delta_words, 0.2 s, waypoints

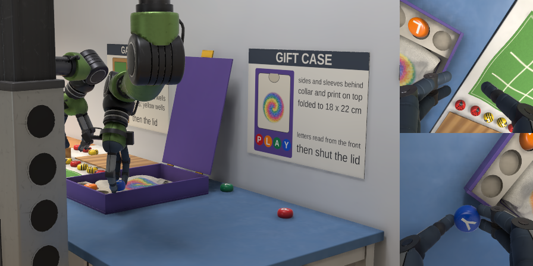R -203 368 1525, 1 99 13, 16 -13 98, 31, tips 0 -25 145, 12 24 147, -12 24 146. L -357 317 1786, 1 100 5, -88 -1 47, 43, tips 0 30 145, 12 -30 147, -12 -29 147. Base. Camera 454, 0 16 99, 100 0 0

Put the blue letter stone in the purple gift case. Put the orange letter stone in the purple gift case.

R left 12 down 1 away 33 tipnear 1 ccw 1 tipleft 1 close 15t500513497i500488496m500489497 L left 23 up 9 away 42 tipaway 2 ccw 4t500500500i500500500m500500500 B500500500
